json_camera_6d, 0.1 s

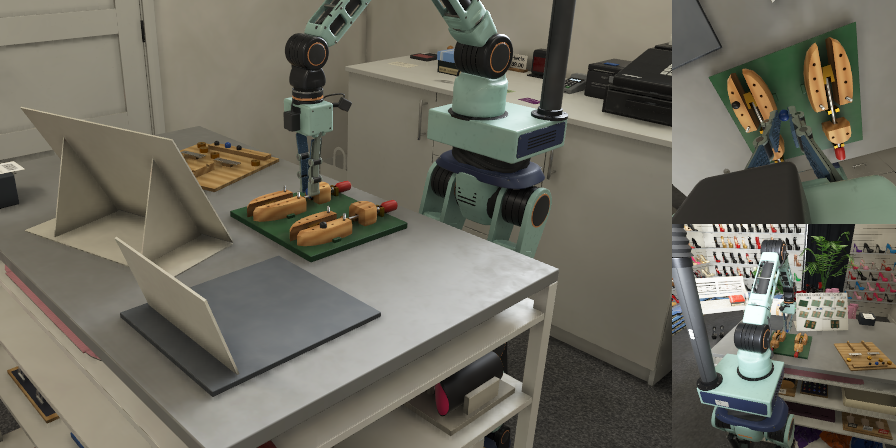R -56 -85 1521, 0 91 41, -59 -33 73, 16. Base. Camera 638, 1 -92 -40
{"arm": {"position": [-0.056, -0.085, 1.521], "rotation": [-0.804, 0.247, -0.541, -0.595, -0.326, 0.735], "gripper": 0.016}, "base": [0.000, 0.000, 0.000]}

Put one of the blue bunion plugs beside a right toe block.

{"arm": {"position": [-0.046, -0.068, 1.498], "rotation": [-0.775, 0.261, -0.575, -0.632, -0.312, 0.710], "gripper": 0.009}, "base": [0.000, 0.000, 0.000]}
